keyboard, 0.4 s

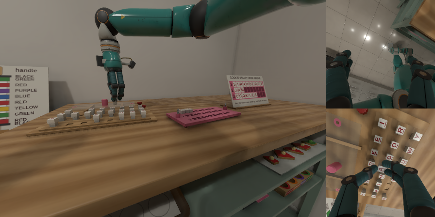R -177 54 402, -1 100 0, 63 1 -77, 11, tips 0 -15 145, 12 11 145, -12 15 146. L -368 -123 -198, 0 100 0, 70 0 72, 126, tips 0 75 145, 12 -74 147, -12 -74 147. Base. Head -46 14. Camera 135, 0 24 97, 100 0 0

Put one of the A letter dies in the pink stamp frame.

R> d94 w9 q3 x11
